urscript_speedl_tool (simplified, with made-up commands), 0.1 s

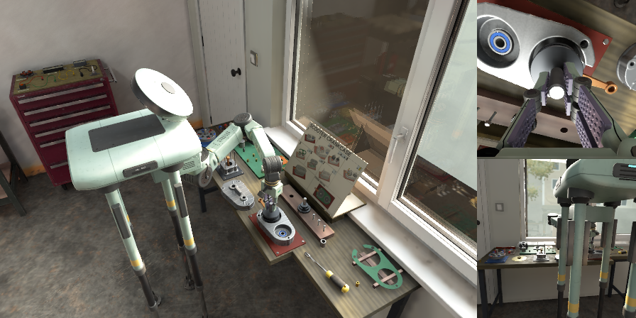R 103 1103 1096, 0 100 0, -72 0 69, 18. Base. Camera 1209, -3 60 80, 100 4 0

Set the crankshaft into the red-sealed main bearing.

speedl(in_tool([0.001, -0.001, 0.023, 0.00, 0.00, 0.00]), a=5)
rq_move(255)
set_base([0.000, 0.000, 0.00])
